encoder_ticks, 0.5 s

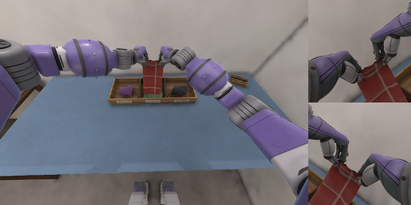R joints 68 24 -51 84 20 -45 42, 671 -39 253, 43 25 -87, 86 18 47, 0, tips 14 38 125, 19 51 126, 4 48 126, -13 47 121. L joints 104 31 -108 85 15 -33 97, 672 47 253, 43 -24 -87, -87 17 -47, 0, tips 15 -44 123, 20 -56 125, 4 -53 124, -13 -50 122. Torso joints 496. Base. Head 0 54. Camera 122 0 600, 59 0 -81, 0 -100 0
2826,2317,1472,3006,2280,1538,2531,0,14,38,125,19,51,126,4,48,126,-13,47,121,3234,2400,824,3011,2216,1668,3149,0,15,-44,123,20,-56,125,4,-53,124,-13,-50,122,496,0,0,2048,2048,2662

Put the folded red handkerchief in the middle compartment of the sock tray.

2815,2284,1465,2910,2249,1627,2523,0,18,60,116,19,37,120,5,42,122,-13,47,122,3174,2366,839,2920,2130,1709,3199,1,17,-58,116,20,-44,121,4,-51,123,-13,-50,122,495,0,0,2048,2047,2662
